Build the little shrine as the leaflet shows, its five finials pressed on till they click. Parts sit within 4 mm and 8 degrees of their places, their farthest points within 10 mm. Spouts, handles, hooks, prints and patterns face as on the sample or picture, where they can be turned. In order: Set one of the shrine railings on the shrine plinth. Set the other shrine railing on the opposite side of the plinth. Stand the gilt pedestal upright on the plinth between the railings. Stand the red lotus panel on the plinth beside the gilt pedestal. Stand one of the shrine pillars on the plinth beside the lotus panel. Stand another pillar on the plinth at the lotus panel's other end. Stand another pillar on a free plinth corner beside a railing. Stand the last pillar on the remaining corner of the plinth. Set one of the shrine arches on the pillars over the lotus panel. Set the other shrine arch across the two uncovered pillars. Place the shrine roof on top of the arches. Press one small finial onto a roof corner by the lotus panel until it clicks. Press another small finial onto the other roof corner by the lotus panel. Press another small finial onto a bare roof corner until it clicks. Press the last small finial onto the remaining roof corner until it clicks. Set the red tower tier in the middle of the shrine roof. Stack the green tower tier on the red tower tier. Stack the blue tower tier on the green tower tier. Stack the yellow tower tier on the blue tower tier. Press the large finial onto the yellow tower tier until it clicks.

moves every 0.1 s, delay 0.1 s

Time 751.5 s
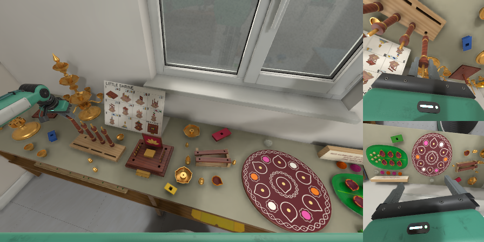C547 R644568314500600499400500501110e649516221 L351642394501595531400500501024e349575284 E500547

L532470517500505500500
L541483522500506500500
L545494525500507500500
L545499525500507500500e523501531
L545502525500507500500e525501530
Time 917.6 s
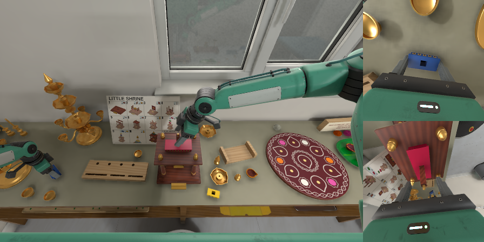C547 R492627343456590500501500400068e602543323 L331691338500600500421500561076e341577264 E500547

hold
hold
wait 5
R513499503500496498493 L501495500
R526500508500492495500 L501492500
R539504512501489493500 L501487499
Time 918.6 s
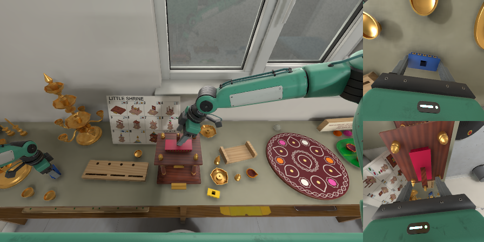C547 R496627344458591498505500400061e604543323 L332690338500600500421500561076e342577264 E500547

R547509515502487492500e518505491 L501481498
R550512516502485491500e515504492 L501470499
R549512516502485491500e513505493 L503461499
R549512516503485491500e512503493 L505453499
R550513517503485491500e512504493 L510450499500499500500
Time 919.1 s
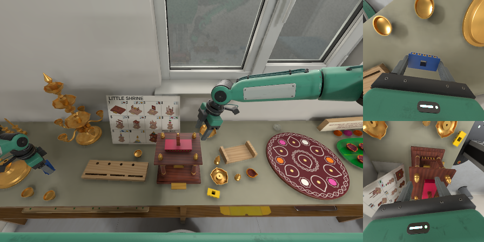C547 R521632353475596492530500405061e613545318 L332675337500600500421500561076e339571259 E500547

R550512517504485491500e510504494 L515450499500497500500
R550513518505486492500e509501494 L520452500500496499500
R549514518505486492500 L524454500500496499500
R547516517505486492500 L528456499500496500500
R543524515505487493500 L530458499500495500500
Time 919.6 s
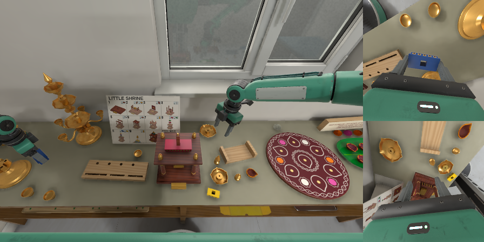C547 R547639363492600494555500417061e620546313 L341649338500600501417499556076e336563249 E500547

R537533513505489494500e502513500 L531458499499495500500
R526541509504493496500e497518504 L532458499499495499500
R516544506502496497500e492520507 L531460500500496499500
R507539502501498499500 L525467500500496500500e500499504
R502527500 L517476499500497500500e500497505
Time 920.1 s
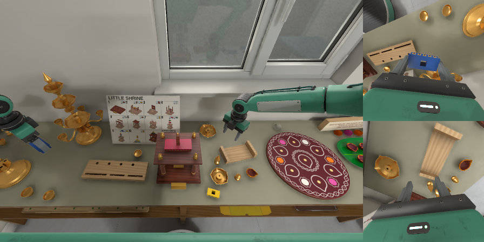C547 R561659369500600499567499426061e620553313 L357626337500600500413500549076e335560246 E500547

R501513499501500500500 L510487499e500496505
Re499506501 L504496498
hold
hold
R500499499
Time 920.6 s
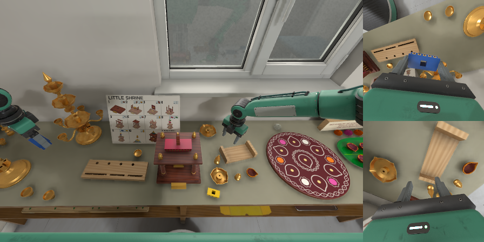C547 R562664369500600500568500426061e619558315 L361622337500600500412500547076e335559247 E500547

hold
L501500499
hold
hold
hold
B500497498
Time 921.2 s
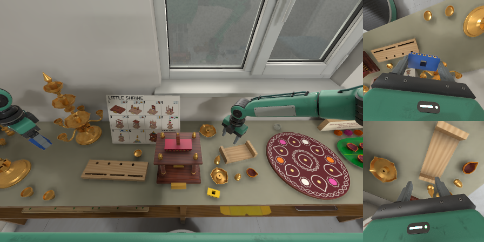C547 R561664369500600500568500426061e619558315 L361623337500600500412500547076e335560247 E500547

B502488492
L503498499 B503475484
B504462476
B505451469
B506444464
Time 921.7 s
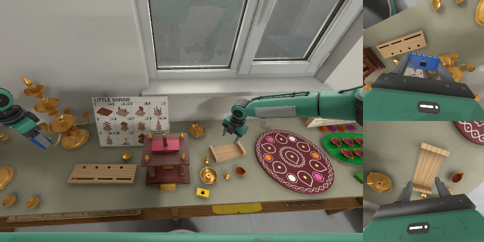C547 R563664369501600500568499426061e617558316 L362623337500600500412500547076e334560245 E500547

B506440461
B506439461
B506440462
B506445465
B505453469
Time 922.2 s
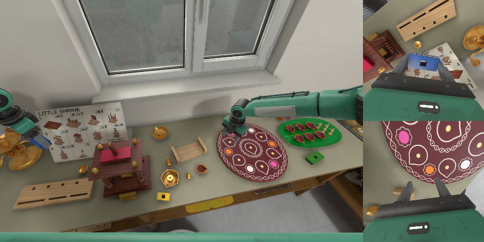C547 R561664369500600500567500426061e614558315 L360622337500600500412500547076e332559244 E500547

B504463475
B503476483
B501488492
B502493495
B506486491
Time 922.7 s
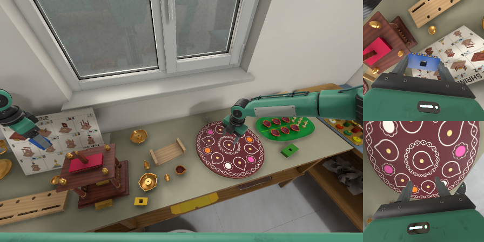C547 R560664369500600500568500426061e617558314 L360622337499600500412499547076e334559246 E500547

B511473483
B515461475
B519451469
B521445465
B522442463
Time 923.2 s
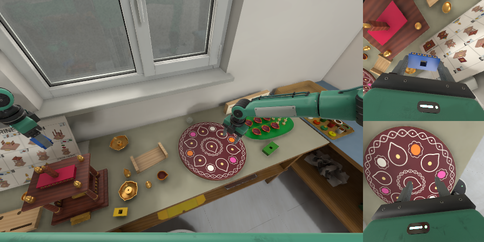C547 R562665369500600500567500426061e615558315 L362622338500600500412500547076e332560244 E500547

B522442463
B521445464
B519451467
B516459472
B512468479
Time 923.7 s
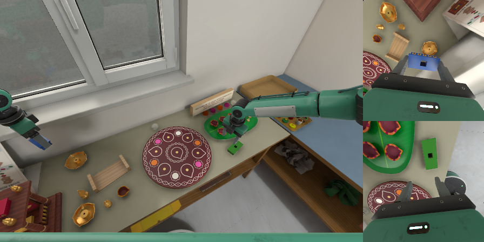C547 R561664369500600500568500426061e615558314 L360622337500600500412500547076e332559243 E500547

B507480487
hold
hold
hold
hold
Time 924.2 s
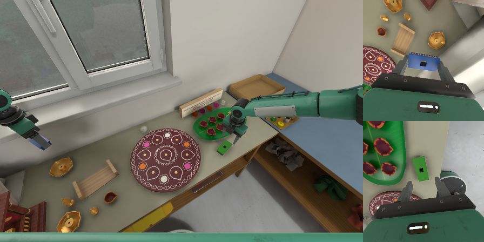C547 R561664369500600500568500426061e619558315 L360622337500600500412500547076e336559246 E500547

hold
hold
hold
hold
R500501499
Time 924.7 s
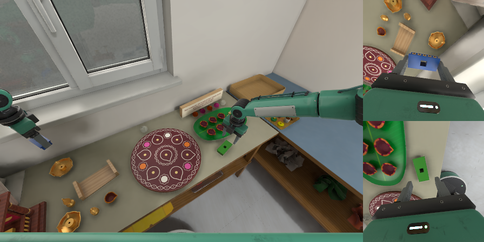C547 R561664369500600500567500426061e619558314 L361622337500600500412500547076e335560247 E500547

R501511500500499500500 L501499499
R501523501
R501532502500498500500
R501537503501497500500e487523507
R500539502e486527506
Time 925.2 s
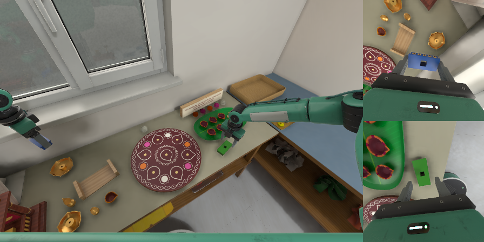C547 R561675370500600500569500428061e616564316 L361623337500600500412500547076e335559247 E500547

R500536501501499500500e491534501
R501526500e494528499
R502516499
R501506500
hold
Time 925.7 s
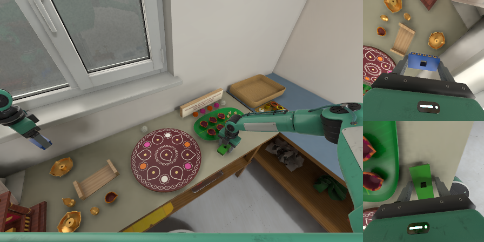C547 R561690371500600500571500429061e612577317 L361623337500600500412500547076e335560247 E500547

hold
R501498499500500500460
R501499499500500500460
R501499499500500500460
R501499499500500500490
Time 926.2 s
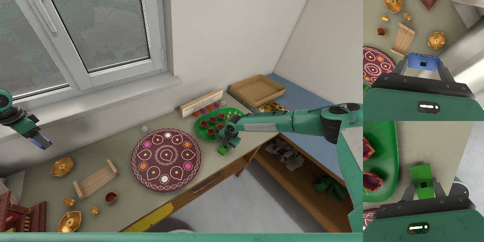C547 R561690371500600500571500429046e612577317 L361623337500600500412500547076e336560247 E500547

R501499499500500500490
R501499499500500500490
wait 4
R500496499 L501498499500496500500
R500493499 L501498499500492500500
R501488500 L501499499500489500500
R501483499 L501499499500487500500
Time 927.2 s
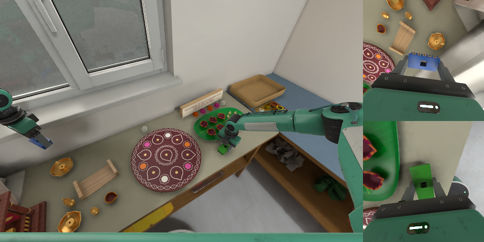C547 R561689371500600500571500429045e612576317 L361623337500600500408500540076e336560247 E500547

R500470499 L501498499500489500500
R497458499e510475497 L501498498500492500500
R492451498500503501500e506471500
R484450497499506501500
R475452497499510500500
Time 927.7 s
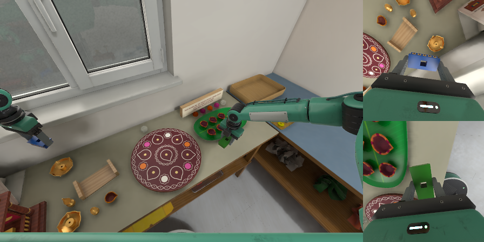C547 R558669371500600501568501427045e617565316 L361622337500600500403500526076e335560247 E500547

R467458496499513500500
R460464496499515500500e481483512
R456468495499517500500e476483514
R455469495500518500500e474485514 L501499499
R455469495500518501500e472488514
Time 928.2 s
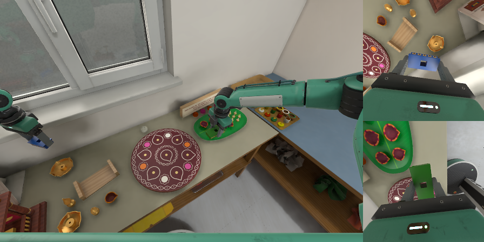C547 R538648369500600500546500411045e610554320 L361623337500600500404500526076e336559247 E500547

R455469496499518501500e471487513
R455470495499518501500e468487513
R455470495500518500500e466486512
R455470495500518500500e464485511
R455469495500517500500
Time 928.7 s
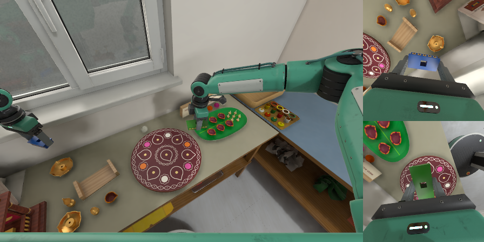C547 R513632367500600500513500401045e595546327 L361623337500600500404500526076e336560247 E500547

R455469495500517501500
R455470495500518501500
R457471496499518501500e461487505
R465476496499514500500
R476482497500509500500
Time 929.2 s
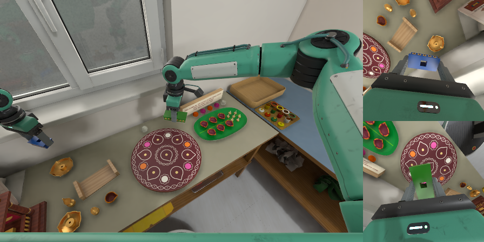C547 R489616365499600500480500402045e576538330 L361623337500600500404500526076e336560247 E500547

R489490497500505501500
hold
R502499499
R501500499501500500500
hold
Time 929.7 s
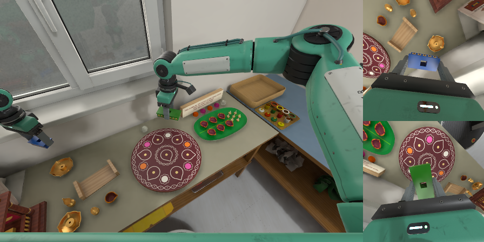C547 R484613364499600500474499404045e570536331 L361622337500600500404500526076e336560247 E500547

hold
hold
B498506508
B495515524
R498498498 B491525540
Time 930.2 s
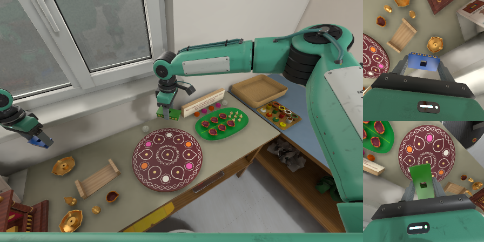C547 R483614364498600500474500404045e570536330 L361622337500600500404500526076e335560248 E500547

B488534553
B485540562
B484542566
B484542566
B485539562
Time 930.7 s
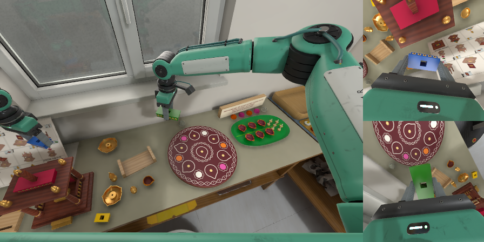C547 R484613364499600500474500403045e576535329 L361623337501600500404501526076e340560251 E500547

B487533554
B490525541
B494516525
B498507512
B501508513
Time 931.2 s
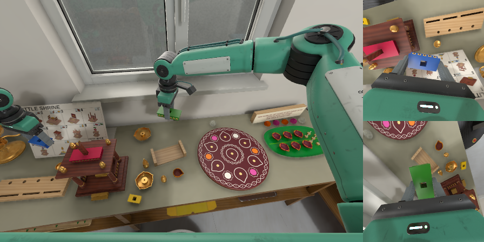C547 R485613365499600501474500404045e574536331 L362623338501600500404501526076e338560248 E500547

B502517526
B502528542
B501537555
B501544564
B501546567
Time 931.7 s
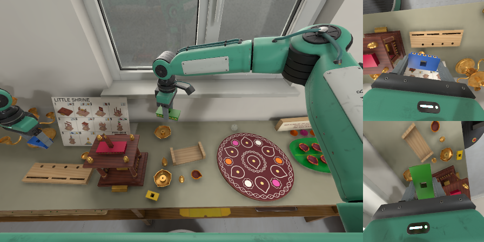C547 R483613364499600500474500403045e575536328 L360623337500600500404500526076e338560250 E500547

B501545566
B501540561
B501534552
B501525538
B501514522
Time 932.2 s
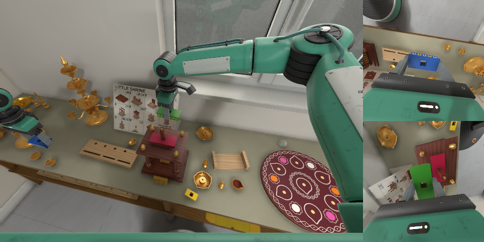C547 R485613364499600500474500404045e575536329 L362623337501600500404500526076e339560249 E500547

hold
hold
hold
L499499499500499500500
L496501498
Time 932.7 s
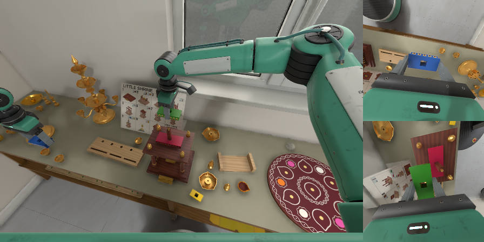C547 R484613365498600500474500404045e570536331 L361622337500600500404500526076e335560247 E500547

hold
hold
hold
hold
hold
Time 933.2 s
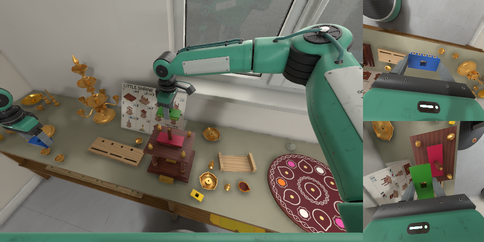C547 R484613365499600500474500404045e570536331 L361622337500600500403500526076e336560247 E500547

R500499494
R500499490
R502499492
R502499496
hold
